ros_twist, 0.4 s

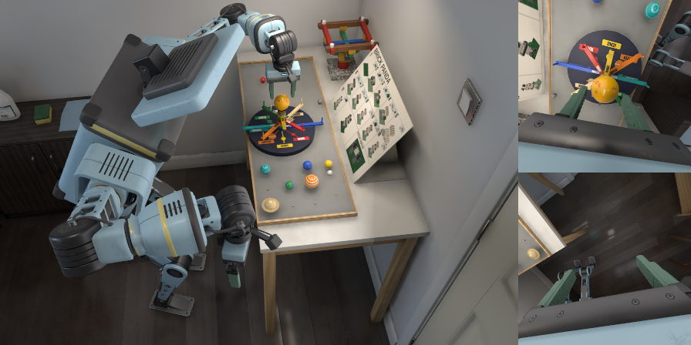R 444 -400 321, 0 0 -100, 0 -100 0, 110. L 435 327 196, 0 -1 -100, -96 -28 0, 62. Base. Camera 606 -919 1299, -13 62 -77, 98 18 -3

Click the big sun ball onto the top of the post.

right_twist: {linear: {x: 0.000, y: 0.000, z: 0.000}, angular: {x: 0.00, y: 0.00, z: 0.00}}
right_gripper: {position: 0.110}
left_twist: {linear: {x: -0.001, y: 0.001, z: 0.009}, angular: {x: 0.00, y: 0.00, z: 0.00}}
left_gripper: {position: 0.022}
cmd_vel: {linear: {x: 0.000, y: 0.000}, angular: {z: 0.000}}
